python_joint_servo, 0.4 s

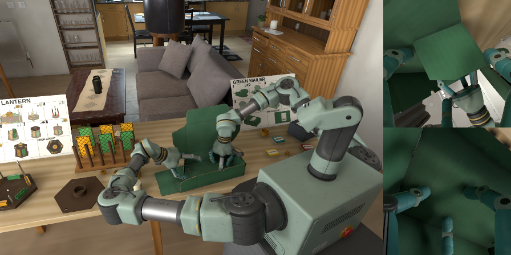R joints 108 9 -123 98 -94 69 156, 471 -10 817, 1 1 -100, 9 100 1, 58, tips 0 -37 146, 30 19 146, -33 19 147. L joints 72 52 -79 93 -72 69 -2, 501 138 861, -4 -81 -59, 99 -11 7, 111, tips 0 65 147, 55 -29 146, -54 -32 147. Torso joints 267. Base. Camera -227 502 1605, 74 -37 -56, -44 -90 1
right.servo_j([1.887, 0.154, -2.138, 1.711, -1.639, 1.205, 2.723])
right.gripper.move(0.058)
right.move_thumb(0.000, -0.037, 0.146)
right.move_index(0.030, 0.019, 0.146)
right.move_middle(-0.033, 0.019, 0.147)
left.servo_j([1.263, 0.904, -1.384, 1.630, -1.253, 1.203, -0.033])
left.gripper.move(0.111)
left.move_thumb(0.000, 0.065, 0.147)
left.move_index(0.055, -0.029, 0.146)
left.move_middle(-0.054, -0.032, 0.147)
torso.move(0.267)
base.move(0.000, 0.000, 0.000)

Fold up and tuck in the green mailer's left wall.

right.servo_j([1.899, 0.230, -2.162, 1.873, -1.702, 1.155, 2.770])
right.gripper.move(0.064)
right.move_thumb(0.000, -0.042, 0.147)
right.move_index(0.036, 0.020, 0.148)
right.move_middle(-0.032, 0.019, 0.147)
left.servo_j([1.198, 0.980, -1.388, 1.876, -1.310, 0.976, 0.230])
left.gripper.move(0.127)
left.move_thumb(0.000, 0.063, 0.147)
left.move_index(0.078, -0.042, 0.140)
left.move_middle(-0.055, -0.032, 0.147)
